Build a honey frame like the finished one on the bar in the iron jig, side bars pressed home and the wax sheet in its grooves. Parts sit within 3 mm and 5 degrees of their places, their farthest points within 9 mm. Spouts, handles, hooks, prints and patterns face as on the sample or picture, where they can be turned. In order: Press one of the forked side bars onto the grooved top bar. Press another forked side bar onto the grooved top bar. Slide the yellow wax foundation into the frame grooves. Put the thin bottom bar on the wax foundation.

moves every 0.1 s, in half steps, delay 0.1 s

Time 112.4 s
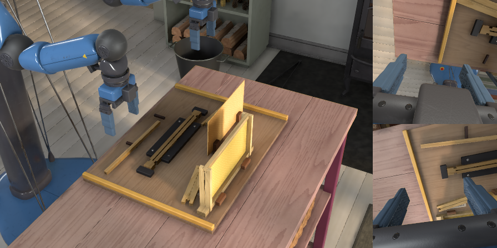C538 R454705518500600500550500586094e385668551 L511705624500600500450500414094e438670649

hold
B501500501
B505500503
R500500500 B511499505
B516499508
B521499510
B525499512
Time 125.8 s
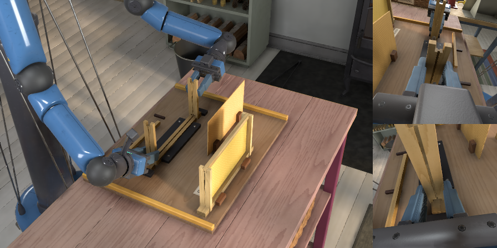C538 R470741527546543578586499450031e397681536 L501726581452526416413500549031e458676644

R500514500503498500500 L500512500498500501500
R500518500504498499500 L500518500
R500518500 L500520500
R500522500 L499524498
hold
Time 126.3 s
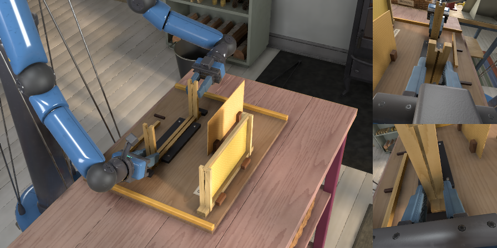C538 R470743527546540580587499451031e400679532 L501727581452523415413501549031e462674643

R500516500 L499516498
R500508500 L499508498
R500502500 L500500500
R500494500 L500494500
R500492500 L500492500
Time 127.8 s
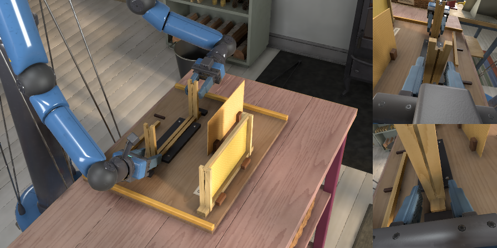C538 R471743527545542579587500451046e398680534 L501728581452524416413500549044e460675644

hold
hold
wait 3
L500498500
hold
hold
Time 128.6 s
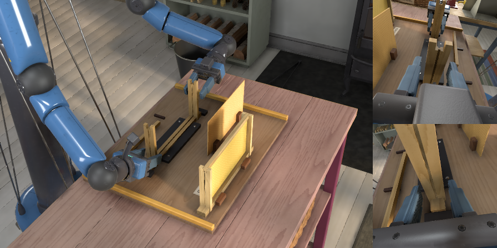C538 R470743527545542579587500451046e398680534 L501728581452525416413500549046e460675644

hold
R495496493 L503494508
R488492486498500501500 L509488516
R470492485492500506500 L511470519502500499500
R450496491482500513500 L513450518504500499500
R439498514470502521500 L507434507508500497500
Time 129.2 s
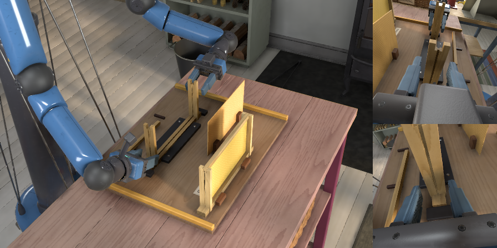C538 R466742524543547577587500451046e394681538 L503723584452526416413500549046e458676645

R439496538462502526486 L509426491513500494477
R459488560456504528500 L521440471518502490500
R485482569457506525500 L539466451522502490500
R502488569467506518500 L557492435528500488500
R509500562480506509500 L568510426533500484500
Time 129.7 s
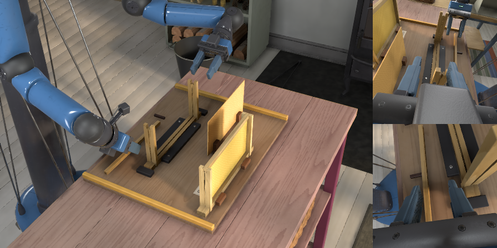C538 R455739536531578554585503447046e377682556 L508709579454541421413499550045e458676643

R508512543491506501500 L565518425533500482500
R504516524500504497500 L555520432532500483500
R500510510 L539516451524500486500
L525510470516500489500
R500500503502500499500 L512508489508498494500
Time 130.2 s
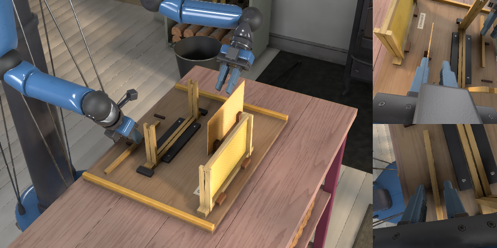C538 R456742546530584545582501443032e369681559 L524713561461567437414497550023e473666629

L503502498
hold
hold
R500504497 L500504500
R499508498 L500510500
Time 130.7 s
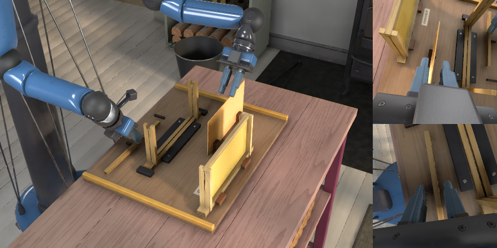C538 R456742547531584546582501443032e370681559 L525714559464570439413498549023e474664628

R500514500 L501516502
R500520500 L500522503
R500522500499500498500 L498524501
R500520500 L500522500
R498514501 L500516500
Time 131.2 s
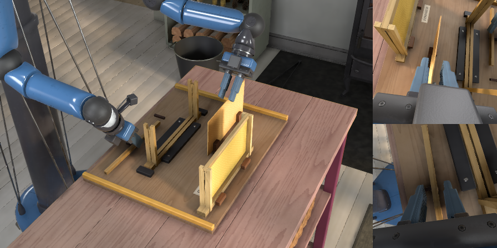C538 R457746546531584545583500444032e370681558 L525719559463570439413498549023e475664628

R500508500 L500510500
hold
hold
R500500500500500500468 L500500500500500500477
hold
